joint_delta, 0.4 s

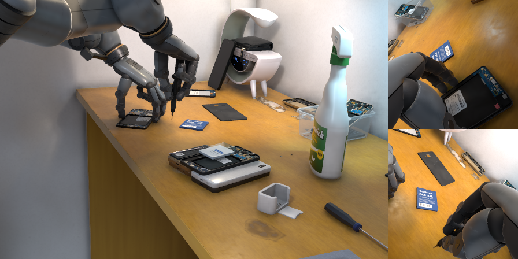R joints -8 50 -24 120 16 -57 43, 489 -287 111, 1 1 -100, 100 0 1, 1, tips 17 37 123, 24 54 124, 6 55 125, -14 43 56. L joints 34 10 -63 73 27 -44 13, 526 -120 16, 1 1 -100, -60 80 0, 69, tips 17 -4 124, 27 -90 125, 6 -90 124, -13 -41 62. Torso joints 722. Base. Camera -174 -1048 377, 65 68 -32, 73 -68 4

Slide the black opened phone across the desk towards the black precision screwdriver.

R501500500499501500500499t501516494i499492497m500490495r500500500 L561467459447639520356485t501496500i500502500m500500500r500500500 B500500500
